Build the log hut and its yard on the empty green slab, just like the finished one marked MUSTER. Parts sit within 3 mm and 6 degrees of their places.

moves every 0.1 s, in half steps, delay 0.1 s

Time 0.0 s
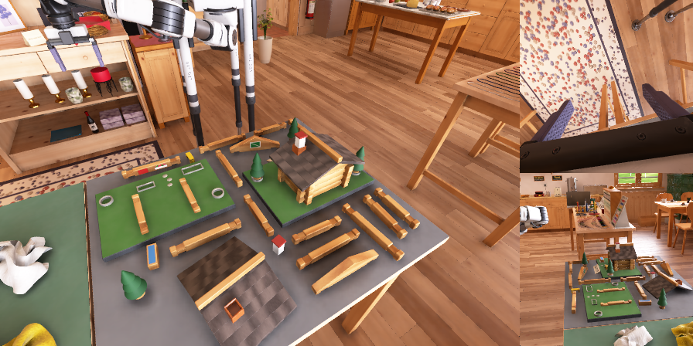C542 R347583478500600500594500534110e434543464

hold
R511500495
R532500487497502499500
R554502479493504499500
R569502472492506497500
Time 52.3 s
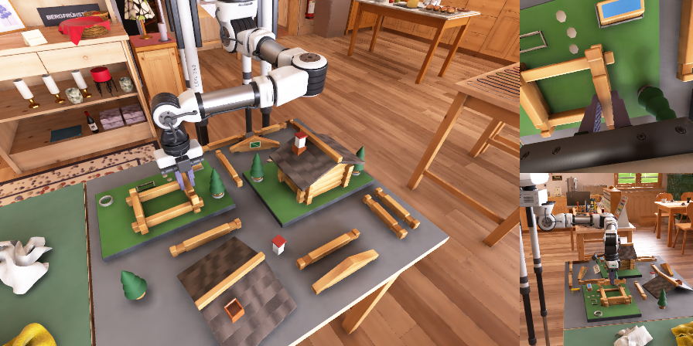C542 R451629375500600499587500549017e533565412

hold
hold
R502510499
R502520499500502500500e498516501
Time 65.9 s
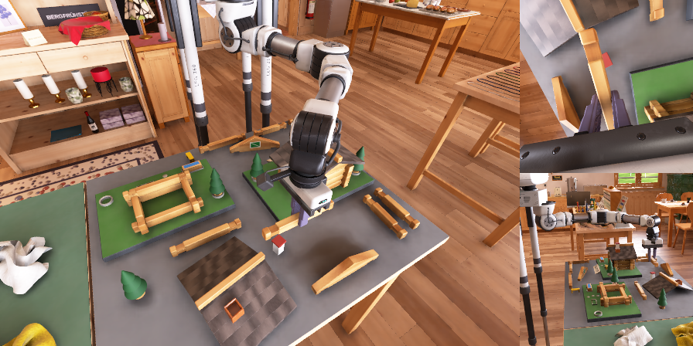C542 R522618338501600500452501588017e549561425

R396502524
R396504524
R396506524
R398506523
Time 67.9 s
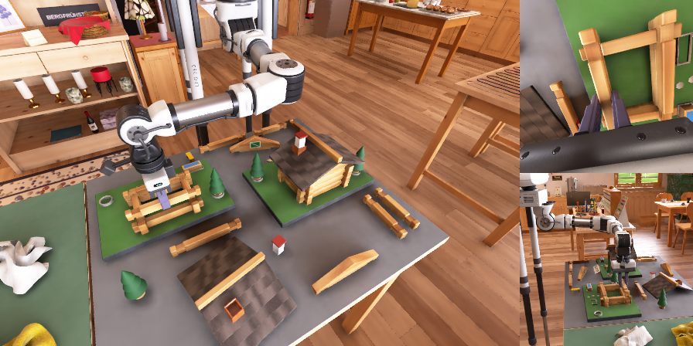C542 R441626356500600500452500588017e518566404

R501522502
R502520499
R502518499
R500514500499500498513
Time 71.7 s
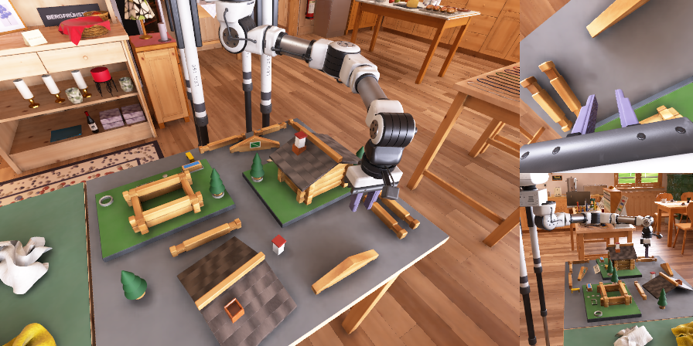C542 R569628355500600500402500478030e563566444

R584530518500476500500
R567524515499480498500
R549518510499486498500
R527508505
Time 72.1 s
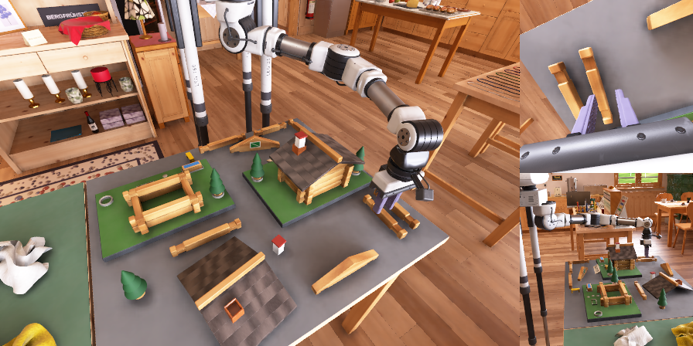C542 R586634358499600500407499463030e564569446

R509502500502498499500
R500500500
hold
R500502500
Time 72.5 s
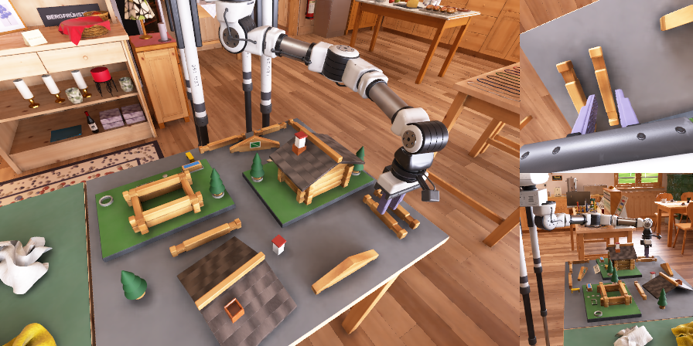C542 R588635359500600501408500461030e563569445

R499518498
R499534498
R499538498
R500530500
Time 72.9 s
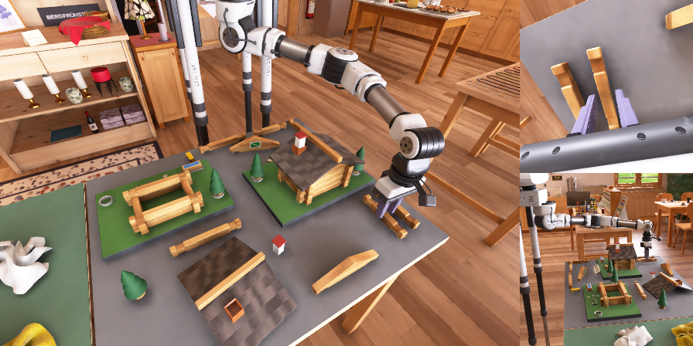C542 R588640359500600501408500461030e563571444

R500516500
hold
hold
R500500500498500501470
hold
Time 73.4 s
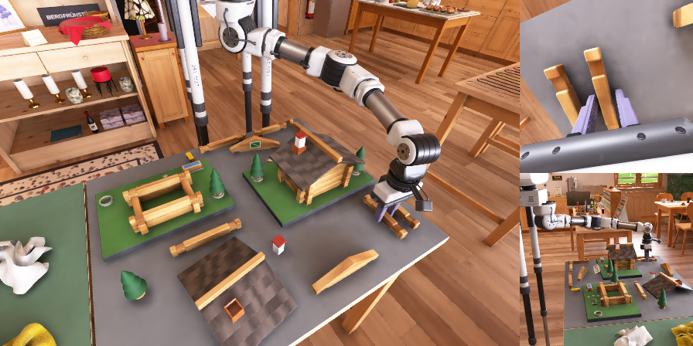C542 R588643359500600501408500461030e562573444

R500500500500500500500
hold
hold
hold
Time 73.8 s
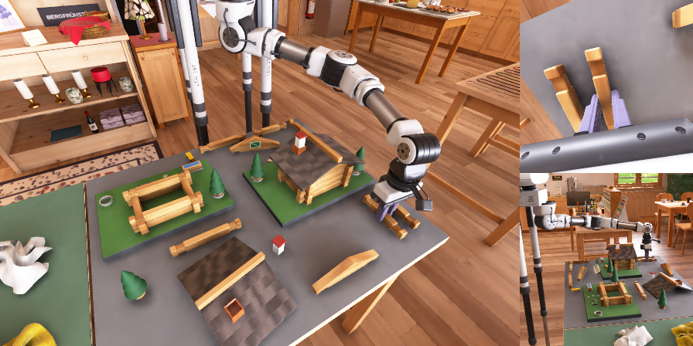C542 R588643358500600500408500461017e562573444

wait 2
R501472502
R497444499
R479440488
R458452476
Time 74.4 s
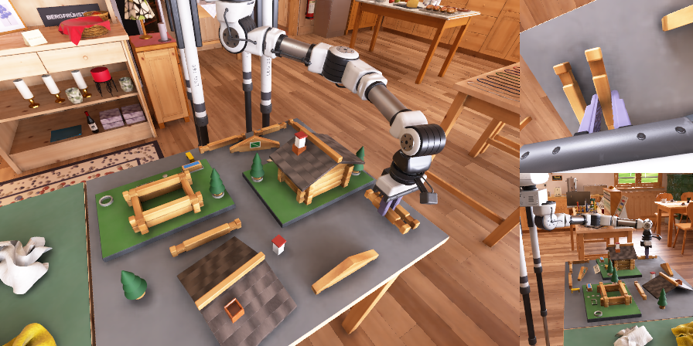C542 R587635358500600500408500461017e563570445

R434462462500498500500e488490475
R418468457
R407472453500498500500
R408470454
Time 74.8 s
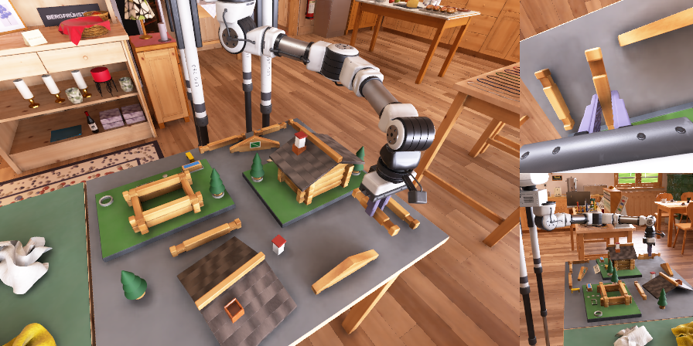C542 R572627350500600500408500460017e561567440

R407470457500498500500
R406470460
R403476461501498502500
R402480464
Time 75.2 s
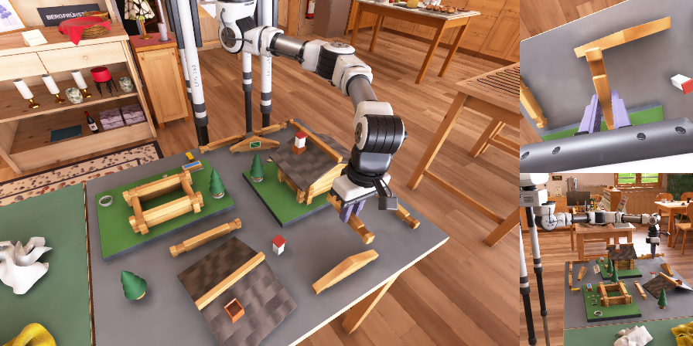C542 R552621341500600500409500459017e555564432

R399482472498498501500
R398482479
R395484487500498500500
R395484496
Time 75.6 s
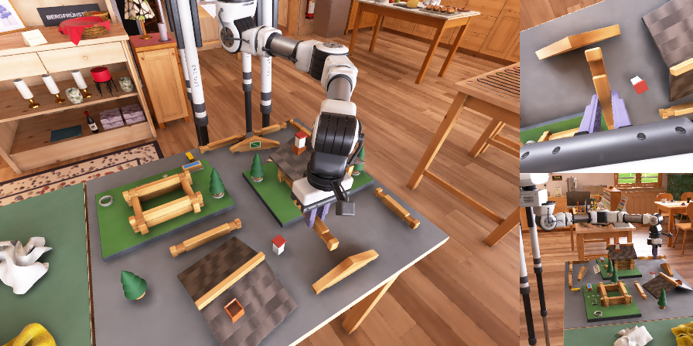C542 R530617335500600500410500457017e549562424

R395486507500498500500
R397484515
R396486524501498502500
R401486533501496502500e485502487
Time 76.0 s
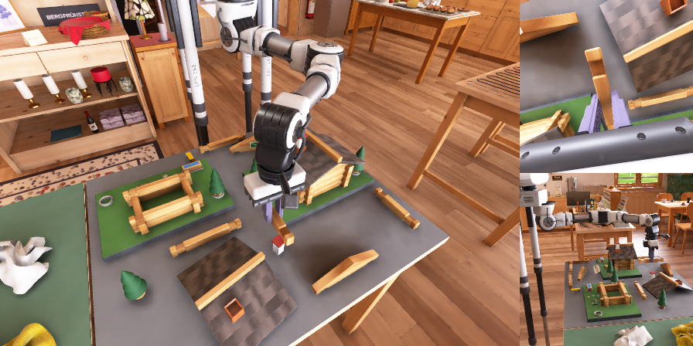C542 R507614337500600500410500456017e544560420

R404488540e489506492
R406488548500498500500
R409488556
R413490560501498502500
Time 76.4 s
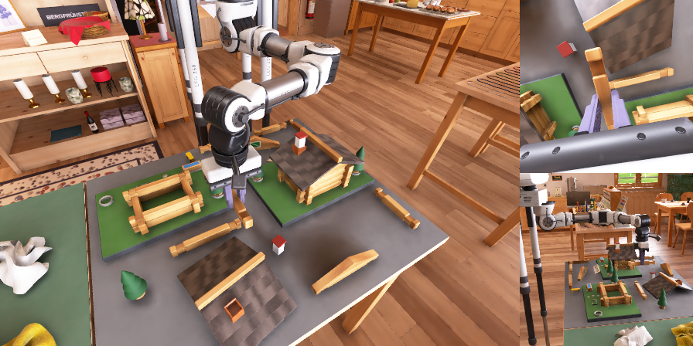C542 R486611346501600499411500454017e541560417

R417500563
R418512565503498501500
R423528567502498499500
R427538565
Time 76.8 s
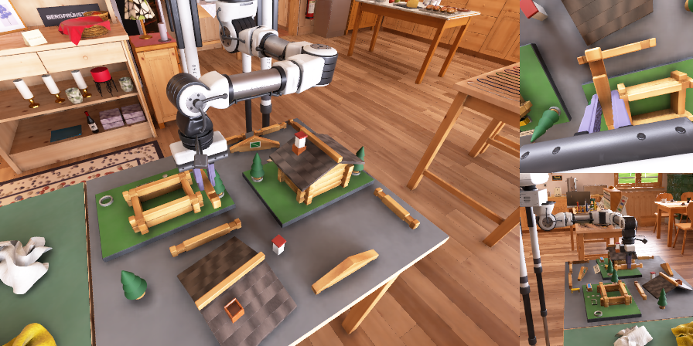C542 R468612360500600500412500453017e539560416

R432540563
R440538556501498502500e479530488
R453530546
R467524533
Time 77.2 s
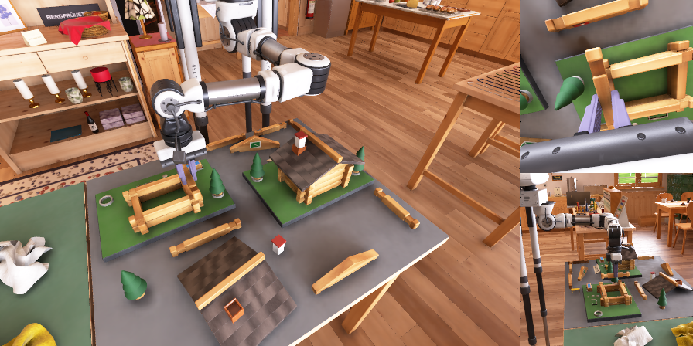C542 R454620372500600499412500452017e535565413

R482512517
hold
hold
hold
R501510502
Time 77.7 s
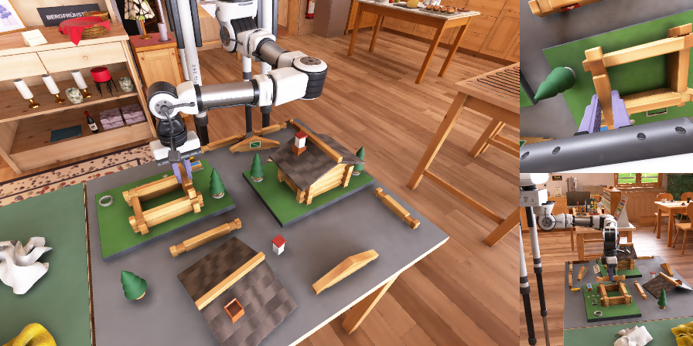C542 R450623375500600499412500452017e533567412

R501520502
R500524500
R500522500
R500518500
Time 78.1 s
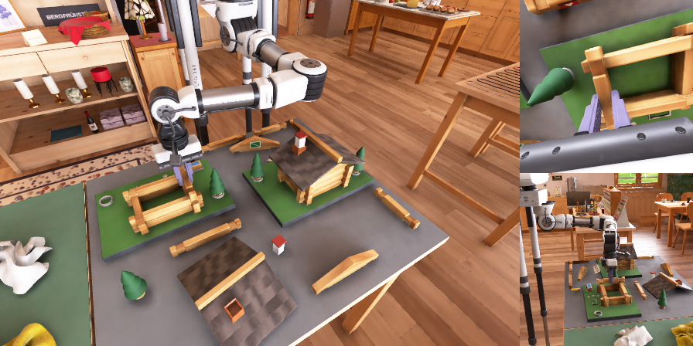C542 R451626376500600500413500452017e533569412

R500514500500498500513
R500508500
hold
hold
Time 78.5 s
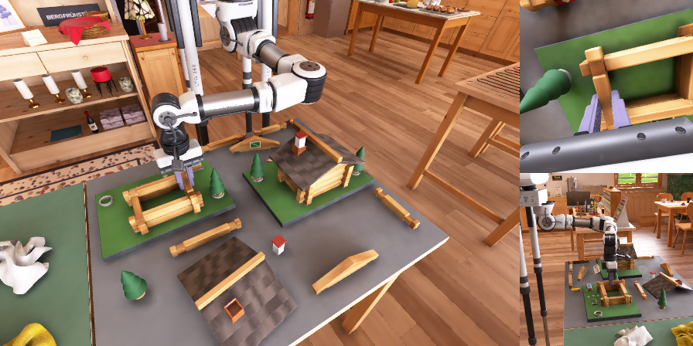C542 R450629376500600500413500451017e533570412

hold
hold
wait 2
R500470500
R504440498
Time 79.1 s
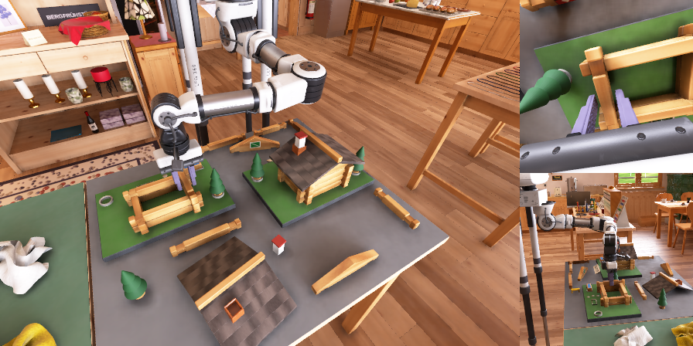C542 R450629376500600500413500451030e533570412

R519434489
R539444480
R556442469502502499500
R570440465
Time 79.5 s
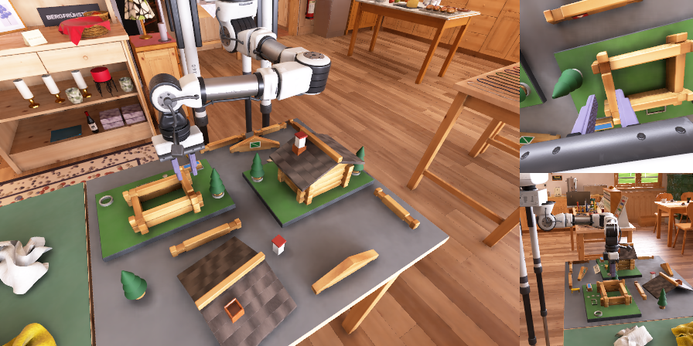C542 R455617373500600499413500451030e535564413

R583458459
R592482457e540498534
R598496454500502500500
R601500455
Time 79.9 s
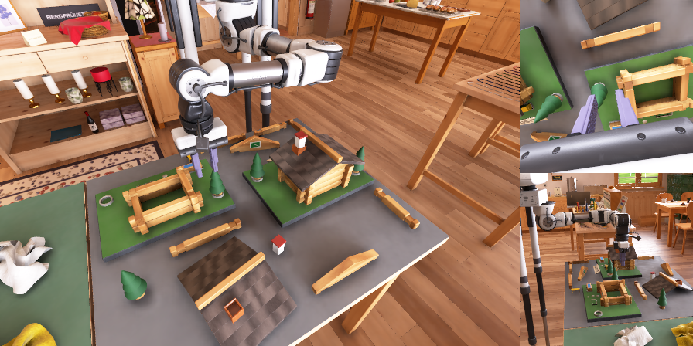C542 R472608365500600500412500452030e543559419

R602500459497502499500
R602500464
R604500467
R606502471
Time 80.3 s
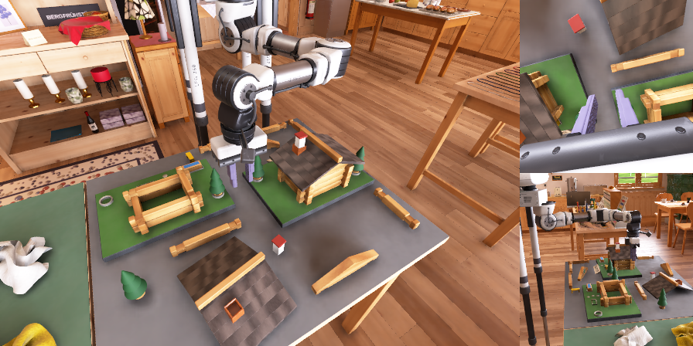C542 R494607357500600500412500453030e551559426

R606502477500502500500
R606502482
R609504487499502498500
R609506491e522506527
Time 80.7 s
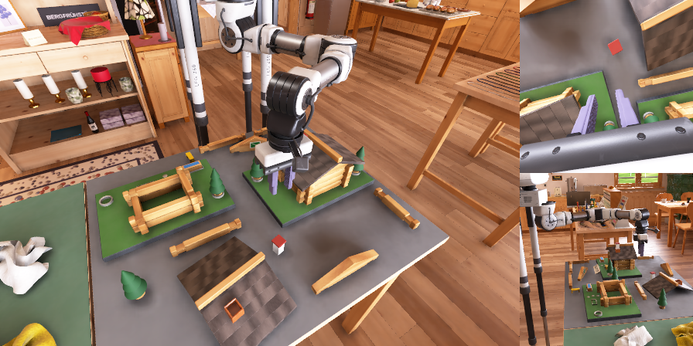C542 R517608352499600500411500454030e556559432

R605518498
R603532503500502500500
R604536509
R601538513
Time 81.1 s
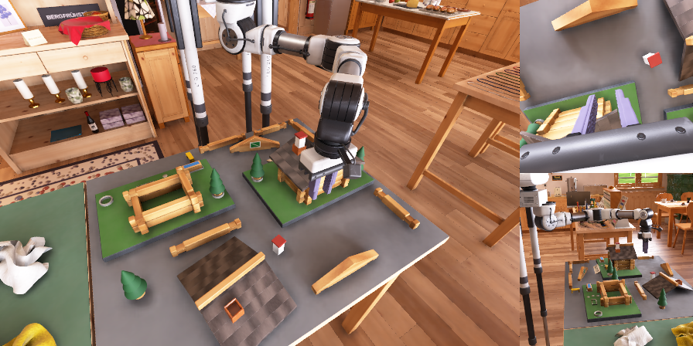C542 R540612351500600500411500455030e560561439

R601538517499502498500
R600538520
R599538522
R599538527
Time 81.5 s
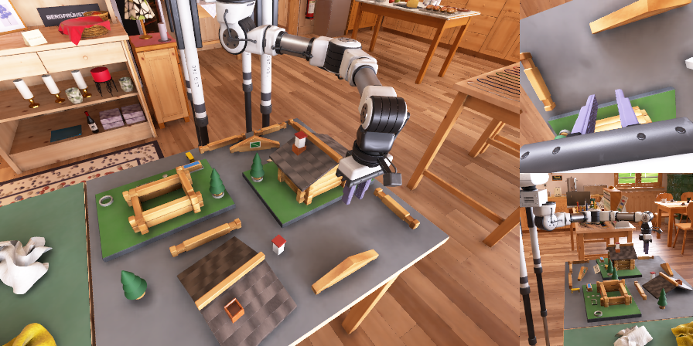C542 R562620355500600500410500456030e564564445

R597538528500502500500
R598538530
R590536529
R581532526499502498500
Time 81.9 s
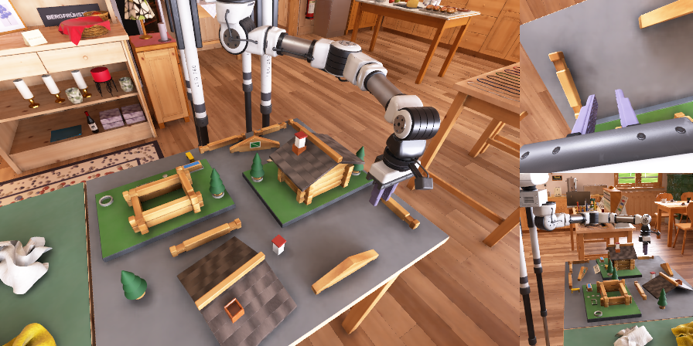C542 R583628361499600500410499457030e565567449

R566526522
R550518517
R526510508
hold
